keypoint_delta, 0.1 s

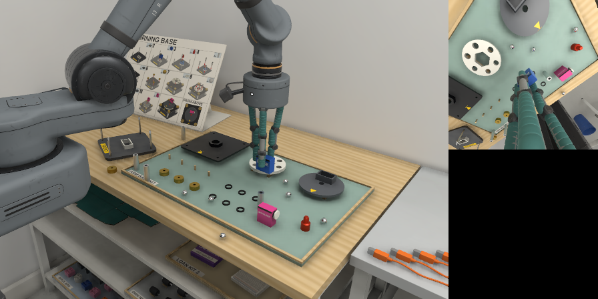R 95 420 832, 1 100 0, 75 -1 -66, 24. Camera 1319, 0 43 90, 100 -1 0

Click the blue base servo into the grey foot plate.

R454497530517500485481501515
